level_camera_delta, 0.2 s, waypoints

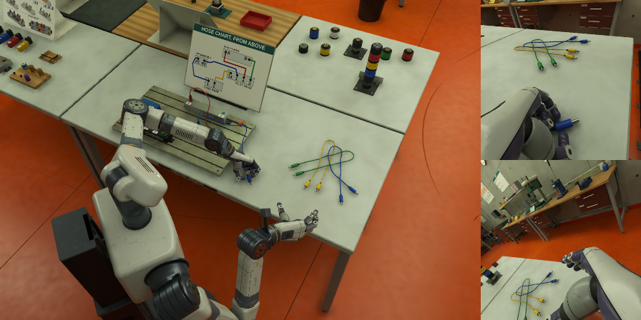R 140 1164 710, 22 38 90, 96 6 -27, 96, tips 15 -12 123, 21 106 124, 4 106 125, -13 107 122, -28 104 102. L -19 1396 1002, 14 86 -50, -96 0 -28, 12, tips 17 -27 106, 17 -66 107, 7 -43 74, -10 -40 66, -21 -39 59. Base. Camera 1400, -3 78 62, 100 4 0

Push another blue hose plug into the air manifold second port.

R500500500 L500508498500500499501t500501500i500500500m500500500r500500500l500500500 B500500500
